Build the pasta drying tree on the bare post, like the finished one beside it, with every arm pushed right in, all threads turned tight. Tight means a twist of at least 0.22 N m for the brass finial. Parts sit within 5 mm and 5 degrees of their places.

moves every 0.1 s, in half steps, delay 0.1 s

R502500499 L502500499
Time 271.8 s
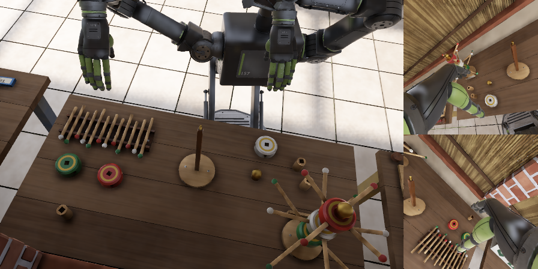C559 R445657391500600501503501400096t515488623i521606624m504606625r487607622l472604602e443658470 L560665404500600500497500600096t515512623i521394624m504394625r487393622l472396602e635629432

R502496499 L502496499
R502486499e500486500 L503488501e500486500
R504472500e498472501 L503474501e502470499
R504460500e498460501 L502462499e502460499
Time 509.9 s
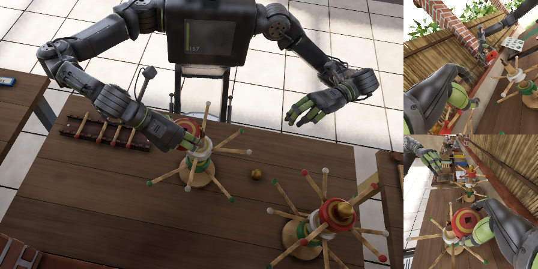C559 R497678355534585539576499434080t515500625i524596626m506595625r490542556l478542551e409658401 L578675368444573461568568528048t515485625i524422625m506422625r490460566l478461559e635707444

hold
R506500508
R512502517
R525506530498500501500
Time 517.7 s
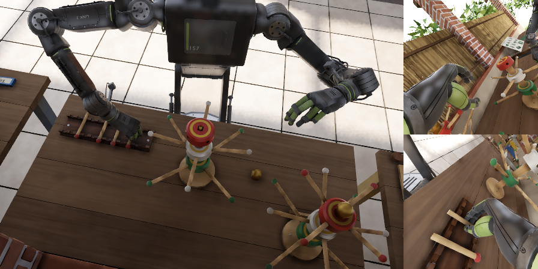C559 R444762405495600502598505482009t515535626i524558626m506559626r490540566l479539559e382670453 L578675368444573461568568528048t515485625i524422625m506422625r490460566l478461559e635707444

R500502500t502515494i499493497l501500497
Rr500500497
Rm499494497r500500497l501501498
Rl500500498
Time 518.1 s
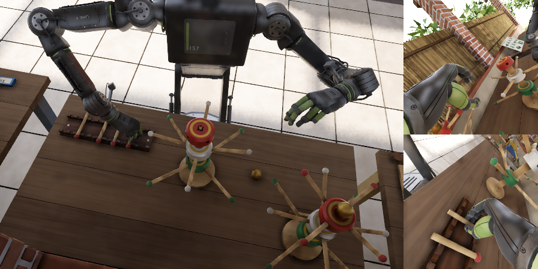C559 R444762405495600502598506482007t515536624i524558625m507559625r490540562l479540556e382670453 L578675368444573461568568528048t515485625i524422625m506422625r490460566l478461559e635707444

Rr500500497l500500498
Rl500500498
Rr500501497l500501498
hold
hold
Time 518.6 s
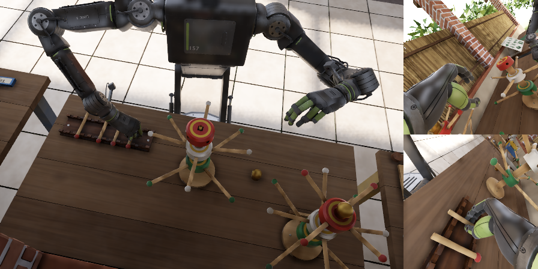C559 R444762405495600502598505482007t515536624i524558625m506559625r491541558l479541553e382670453 L578675368444573461568568528048t515485625i524422625m506422625r490460566l478461559e635707444

R502500499r499501498l500501498
hold
hold
R501494502r500502499
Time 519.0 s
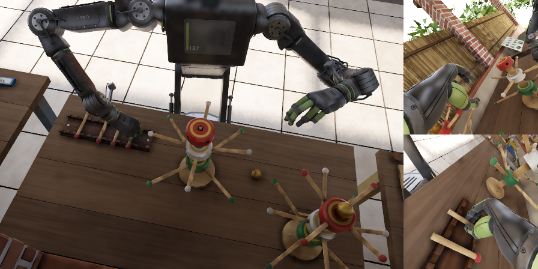C559 R444762405495600502598506482007t515536624i524558625m506558625r490542556l478542551e382671452 L578675368444573461568568528048t515485625i524422625m506422625r490460566l478461559e635707444

R500486500
R501470497
R499456489499498498500
R500446467498496496500
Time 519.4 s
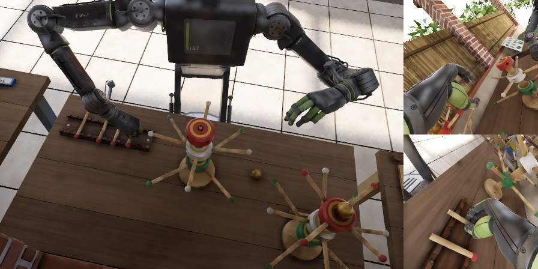C559 R444757404495600501598505482007t515536624i524558625m506559625r490543555l478542551e382669454 L578675368444573461568568528048t515485625i524422625m506422625r490460566l478461559e635707444

R503446444499494494500
R507446418498492490500
R511444398497490488500
R518442395496486491500e518522424
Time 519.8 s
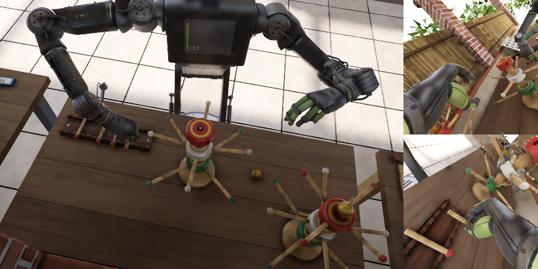C559 R445745390501600500599499487007t515536624i524558625m506559625r490543555l478542551e383670450 L578675368444573461568568528048t515485625i524422625m506422625r490460566l478461559e635707444

R525440396496484491500e524516417
R532438402496484491500
R541436407495482494500
R551434413493480494500
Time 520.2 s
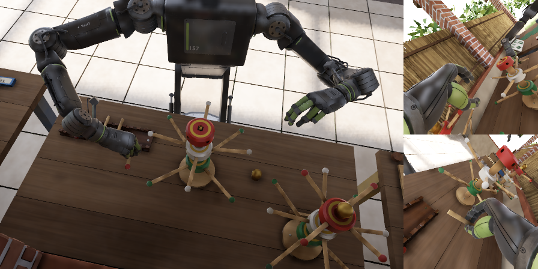C559 R452731367508600497600492500007t515536624i524558625m506559625r490543555l478542551e388674432 L578675368444573461568568528048t515485625i524422625m506422625r490460566l478461559e635707444

R558432421494480496500
R567430430492478497500
R577428437492476497500e564480418
R584432448492476497500e571472419
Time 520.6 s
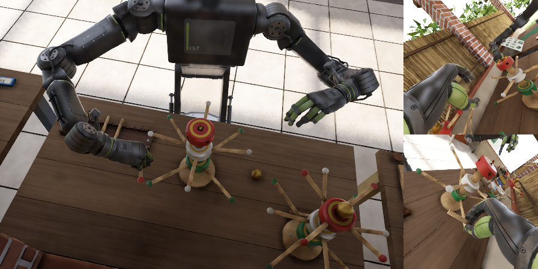C559 R465716349513599494598489517007t515536624i524558625m506559625r490543555l478542551e399675412 L578675368444573461568568528048t515485625i524422625m506422625r490460566l478461559e635707444

R592436456492476497500
R597440467492478497500
R605442474492478497500
R606446482494478496500
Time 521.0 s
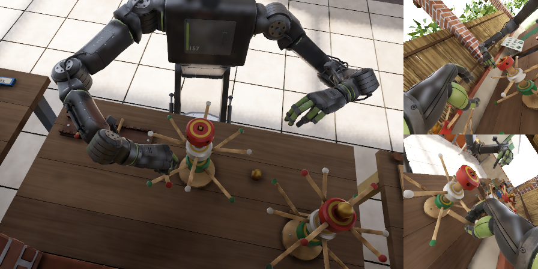C559 R486702340516598492593488535007t515536624i524558625m506559625r490543555l478542551e416669395 L578675368444573461568568528048t515485625i524422625m506422625r490460566l478461559e635707444

R611452489494478496500e592470456
R611460498496480495500e591470463
R613464506497480493500e594478470
R604476512498482495500e588486480
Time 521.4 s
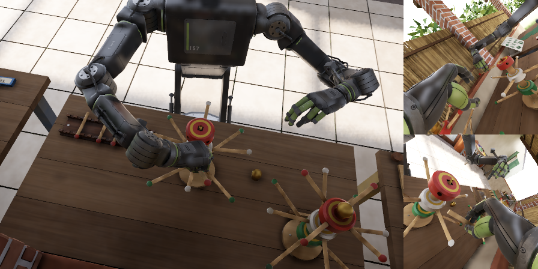C559 R511692337521597492585486550007t515536624i524558625m506559625r490543555l478542551e437663385 L578675368444573461568568528048t515485625i524422625m506422625r490460566l478461559e635707444

R591482516498486495500e575490486
R556496523499490494500e535502495
R524508529500494496500
R499512527
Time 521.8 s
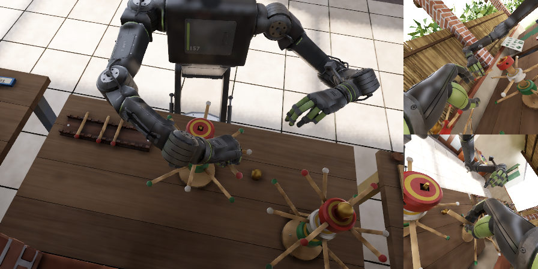C559 R528690341525597493579483559007t515536624i524558625m506559625r490543555l478542551e452661381 L578675368444573461568568528048t515485625i524422625m506422625r490460566l478461559e635707444

R488510523
R488504517
R493502508
hold
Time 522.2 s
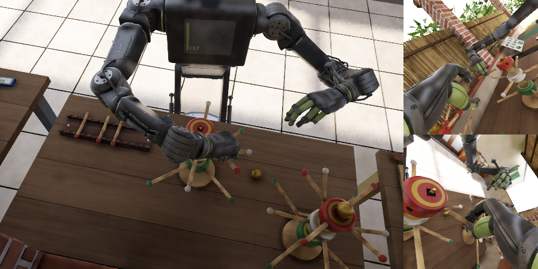C559 R527691345526596493579483559007t515536624i524558625m506559625r490543555l478542551e447664382 L578675368444573461568568528048t515485625i524422625m506422625r490460566l478461559e635707444

hold
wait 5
R497498503
R496498506
hold
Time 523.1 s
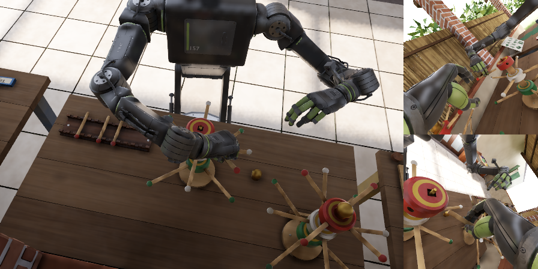C559 R527691345526596493579483559007t515536624i524558625m506559625r490543555l478542551e447664382 L578675368444573461568568528048t515485625i524422625m506422625r490460566l478461559e635707444

hold
R498500501
hold
R497500503
R494502505
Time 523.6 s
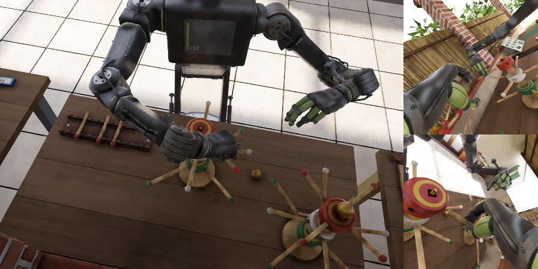C559 R527691345526596493579483559007t515536624i524558625m506559625r490543555l478542551e446664382 L578675368444573461568568528048t515485625i524422625m506422625r490460566l478461559e635707444

R492504506
R490504507
R492500506
R494498507
